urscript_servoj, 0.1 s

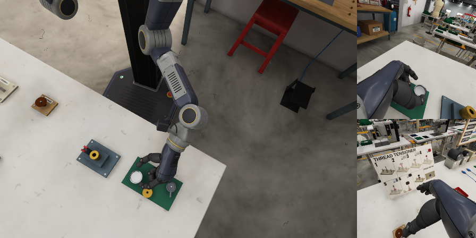R joints -4 7 21 143 1 -103 50, 395 -254 279, 44 40 -80, 59 -80 -7, 96, tips 15 -12 123, 21 106 124, 4 106 125, -13 107 122, -28 104 102. L joints -33 13 75 86 42 -62 -9, 529 273 80, 39 -67 -64, -86 -50 0, 26, tips 15 -18 124, 15 -76 125, 6 -44 73, -10 -40 65, -21 -39 59. Torso joints 657. Base. Camera 571 343 724, -36 -3 -93, -33 94 9
servoj([-0.0752, 0.1298, 0.3732, 2.4914, 0.0176, -1.7995, 0.8701]) # right
rq_move(0) # right
set_thumb([0.015, -0.012, 0.123]) # right
set_index([0.021, 0.106, 0.124]) # right
set_middle([0.004, 0.106, 0.125]) # right
set_ring([-0.013, 0.107, 0.122]) # right
set_little([-0.028, 0.104, 0.102]) # right
servoj([-0.5720, 0.2353, 1.3088, 1.5041, 0.7311, -1.0839, -0.1499]) # left
rq_move(185) # left
set_thumb([0.015, -0.018, 0.124]) # left
set_index([0.015, -0.076, 0.125]) # left
set_middle([0.006, -0.044, 0.073]) # left
set_ring([-0.010, -0.040, 0.065]) # left
set_little([-0.021, -0.039, 0.059]) # left
set_torso([0.657])
set_base([0.000, 0.000, 0.0000])

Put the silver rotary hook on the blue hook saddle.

servoj([-0.6222, 0.2438, 1.3429, 1.4331, 0.7468, -1.0119, -0.1993]) # left
rq_move(172) # left
set_thumb([0.015, -0.015, 0.124]) # left
set_index([0.015, -0.079, 0.125]) # left
set_middle([0.006, -0.044, 0.074]) # left
set_little([-0.021, -0.039, 0.060]) # left
set_base([0.000, 0.000, -0.0001])
